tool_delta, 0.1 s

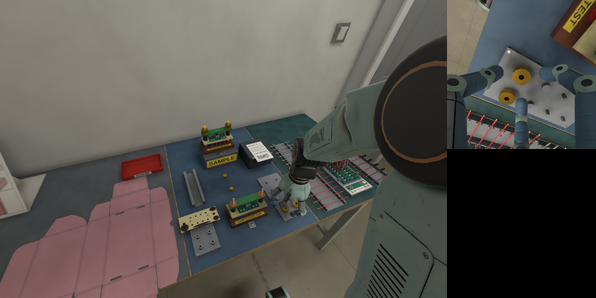R 222 567 344, 0 100 0, -36 0 93, 52, tips 0 -34 146, 29 17 146, -30 17 147. Base. Camera 611, 0 67 75, 100 0 0

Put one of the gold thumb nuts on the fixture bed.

R500500500500500500499t500502500i499499500m502499500 B500500500
